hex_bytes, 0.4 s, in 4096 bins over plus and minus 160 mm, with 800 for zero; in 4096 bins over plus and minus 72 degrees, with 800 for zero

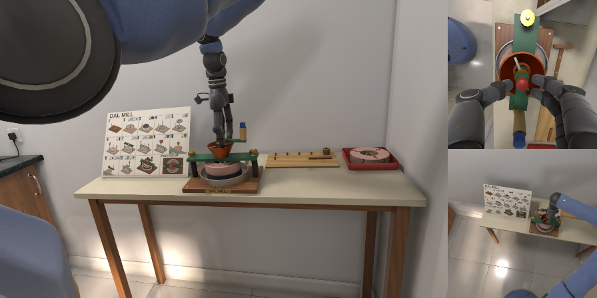R -32 256 902, -1 100 2, 21 -2 98, 35, tips 0 -30 176, 15 28 178, -15 28 178. Base. Camera 428, -4 32 95, 99 12 0

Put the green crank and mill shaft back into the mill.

80780579C800800800C358007FD80E800800800800800800800800800
